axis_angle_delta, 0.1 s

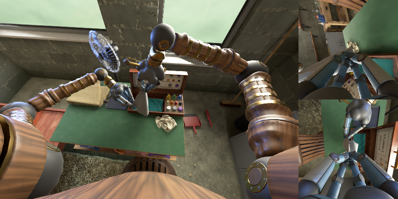R 482 54 1219, 0 24 -97, 69 -70 -17, 0, tips 0 -8 180, 10 0 181, 0 12 184, -10 3 183. L 480 136 1030, -45 -74 -51, -44 68 -59, 0, tips 0 11 181, 11 3 184, -1 -7 182, -11 0 182. Camera 104 4 1707, 53 4 -85, 7 -100 0

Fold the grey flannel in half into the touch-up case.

right position: 0.1 -0.8 0.2; rotation: -0.35 0.14 -0.93 0.7; gripper: 0.0; thumb: 0.0 2.7 -1.9; index: -3.9 0.0 -3.0; middle: 0.0 -4.7 -3.3; ring: 4.4 -0.3 -3.2
left position: 0.1 0.4 0.8; rotation: 0.83 -0.24 0.51 3.0; thumb: 0.0 -3.0 -2.0; index: -4.5 -0.3 -3.3; middle: 0.1 4.4 -3.1; ring: 4.2 0.0 -3.1
